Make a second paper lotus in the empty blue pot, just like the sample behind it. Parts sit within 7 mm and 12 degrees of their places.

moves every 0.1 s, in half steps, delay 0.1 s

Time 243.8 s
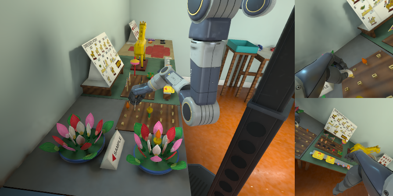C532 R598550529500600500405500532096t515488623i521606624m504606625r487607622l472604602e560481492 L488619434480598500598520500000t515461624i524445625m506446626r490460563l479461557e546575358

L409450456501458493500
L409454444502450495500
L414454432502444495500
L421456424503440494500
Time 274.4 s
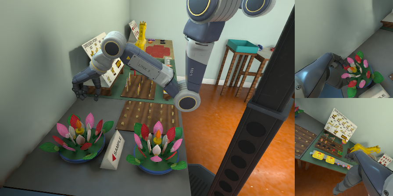C532 R597550529500600500405500532096t515488623i521606624m504606625r487607622l472604602e560481492 L451585385500600497598500481035t515478625i524428626m507428626r490459566l479461559e541575379

done
